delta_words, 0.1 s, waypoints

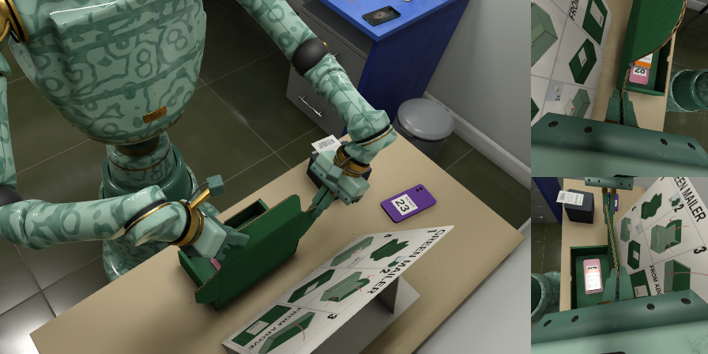R 11 721 386, 67 70 23, 60 -33 -73, 2. L 168 796 497, -39 87 -31, -62 0 78, 2. Base. Camera 1761, 6 81 59, 100 -8 0

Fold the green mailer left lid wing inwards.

R left 8 down 8 away 11 tipnear 15 tipright 13 close 2 L right 1 tipaway 0 close 2 B500500500
